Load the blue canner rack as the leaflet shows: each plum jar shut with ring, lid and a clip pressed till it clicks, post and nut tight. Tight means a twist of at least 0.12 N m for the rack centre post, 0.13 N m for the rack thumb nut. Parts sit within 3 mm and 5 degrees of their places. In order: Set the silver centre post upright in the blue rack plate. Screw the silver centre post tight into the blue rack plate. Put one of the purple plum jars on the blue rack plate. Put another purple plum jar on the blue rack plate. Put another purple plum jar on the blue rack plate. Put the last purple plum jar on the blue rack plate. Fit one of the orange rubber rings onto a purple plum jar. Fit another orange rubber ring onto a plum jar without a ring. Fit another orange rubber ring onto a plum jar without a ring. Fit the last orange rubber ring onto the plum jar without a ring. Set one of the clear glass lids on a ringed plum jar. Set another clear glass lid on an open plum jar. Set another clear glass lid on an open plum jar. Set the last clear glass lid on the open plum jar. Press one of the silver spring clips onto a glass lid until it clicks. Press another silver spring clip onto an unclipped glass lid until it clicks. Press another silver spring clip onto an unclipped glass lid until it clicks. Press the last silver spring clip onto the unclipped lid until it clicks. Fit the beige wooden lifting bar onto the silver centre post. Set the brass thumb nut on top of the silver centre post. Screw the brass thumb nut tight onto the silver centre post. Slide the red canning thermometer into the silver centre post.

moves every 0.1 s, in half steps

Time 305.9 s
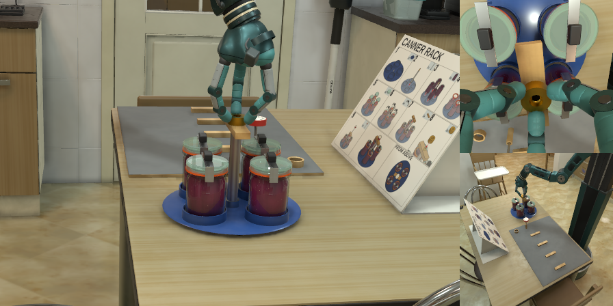C517 R505581567493600503410492543026t500479652i518510652m482511651e443524616

R500498502500502498500t500501500i499500500m501500500
R498498502497502493500t500499500i501500500m499500500
R496500503493500487500t500498500i501501500m499501500
R496500503494486489500t500498499i501501499m498501499
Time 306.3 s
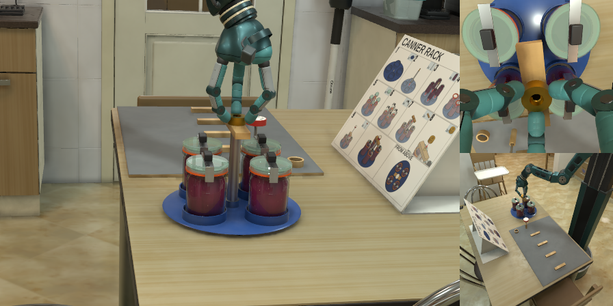C517 R505581567498600501410498544030t500477652i520512652m480511652e440526618

R498498500497468496500t500497500i502501500m498501500
R500498500500448500500t500494500i505503500m495503501
R500500498500430500500
R500500498500416500500
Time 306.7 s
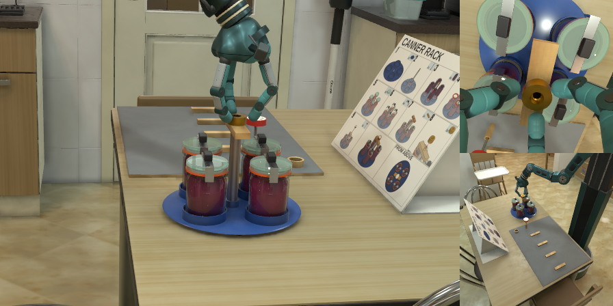C517 R504580567500600499400500509039t500471652i524514652m476514652e440525615

R500500500502406500500
R500500500502404500500m499501500
R500500498500404500500
R500498498500404500500
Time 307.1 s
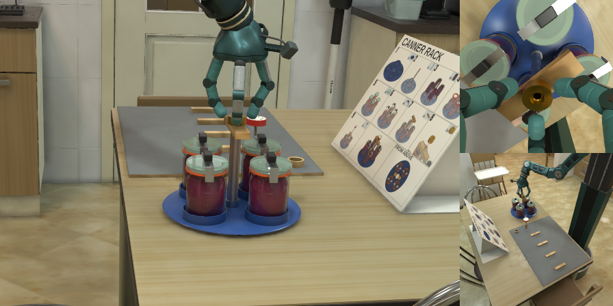C517 R504581567500600499418500443042t500470652i525515652m475515652e445519606

R502498500500402500500
R502500500500402502500
R500500500500406502500
R500500500502422500500
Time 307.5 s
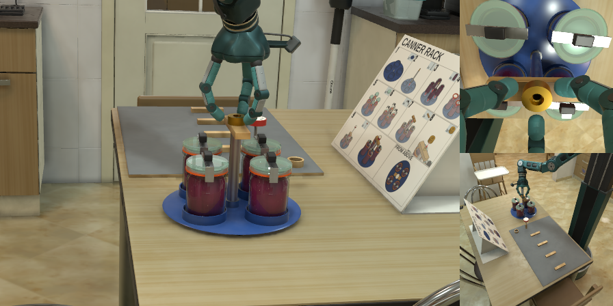C517 R504581567500600499476499403043t500470652i526515652m475515652e456507597

R500502500502442500500
R500502500500468500500
hold
R500500502500498502500
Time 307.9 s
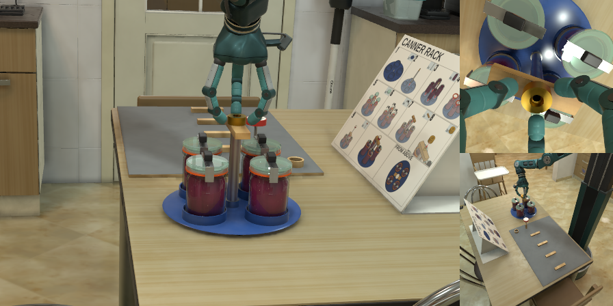C517 R505581567500600500503500400043t500470652i526515652m475515652e461499593

hold
R500500500
Rt500502500i498499500m502499500
R500500500500502500500t500508500i493496500m507496500
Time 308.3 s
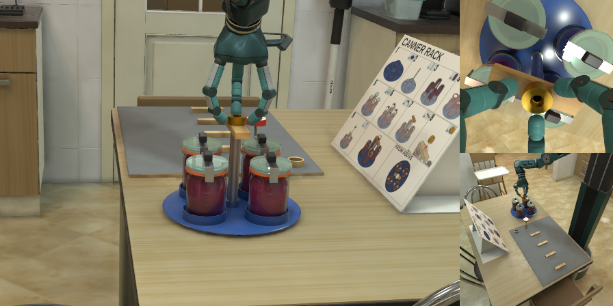C517 R505581567500600500504500400042t500470652i525515652m475515652e462497592

Rt500503499i496498499m504498499
R500498500500504500500t500512496i485491494m515491494
R500498500500508500500t500503500i498499500m502499500
R498500500500520500500i502501501m498501501
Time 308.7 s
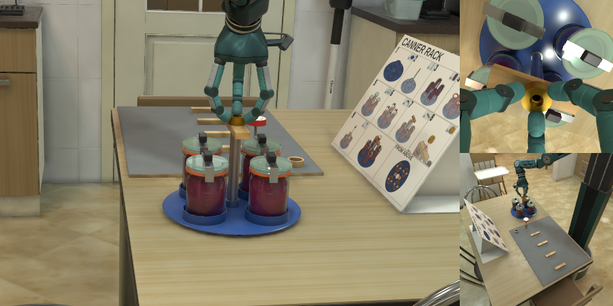C517 R505581567500600500500500400028t500478651i519511651m481511651e461498593

R498500500498536500500t500505498i490494496m510494496
R500502500498556498500t500517491i476486486m524486486
R500502500500572498500t500525485i467481476m533481476
R500500500500584500500m531482477
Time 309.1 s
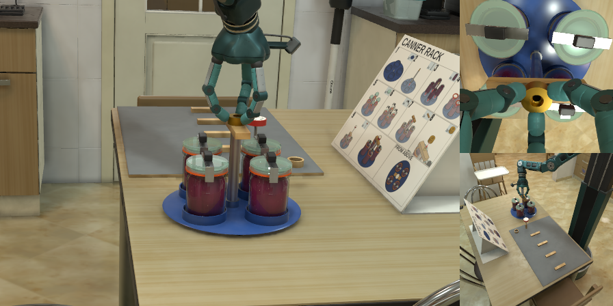C517 R505581567500600500462499407025t500479651i518511651m482510651e454509598

R500500500500592500500t500523487i469482477
R500500500500598498500m530483478
R498498500500596498500i469483478
R498498502500588498500
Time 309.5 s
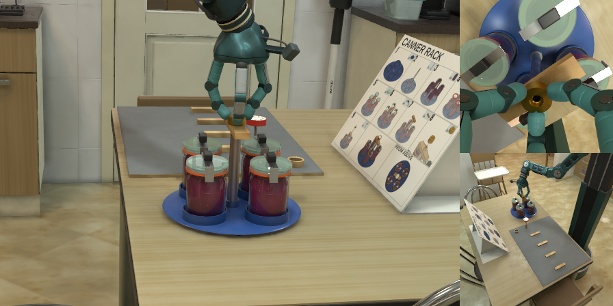C517 R505581567500600500412500453025t500480651i518510651m482510651e444520607

R500498502500578500500
R500498500500564500500
R500498500500552500500
R498498502498544500500
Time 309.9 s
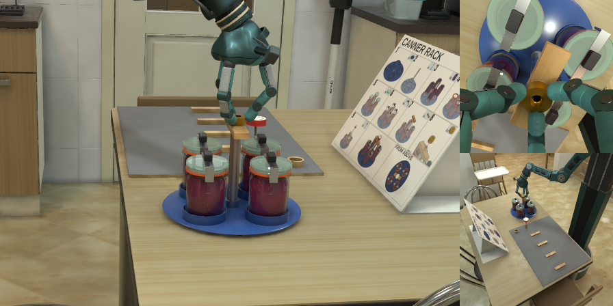C517 R505581567500600501400500500025t500480651i519511651m482510651e440524614

R498498500498540500500
R500500500500534500500
R500500500500530500500
R500508502500528500500t500515491i474485481m527484481
